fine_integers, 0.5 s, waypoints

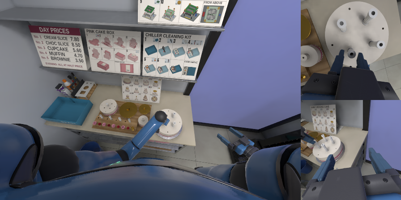R 332 -464 291, 81 42 -41, 46 -89 0, 94. L 442 -81 168, 29 -18 -94, -53 -85 0, 36. Base. Camera 103 4 940, 58 4 -82, 7 -100 0
33187,-46444,29113,-23707,-5780,-15446,9400,44174,-8071,16832,28859,-8287,5103,3637,0,0,0

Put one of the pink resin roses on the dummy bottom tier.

33173,-46424,29129,-23709,-5782,-15447,9400,43328,1661,18388,28100,-9956,4990,4337,19,2,-2
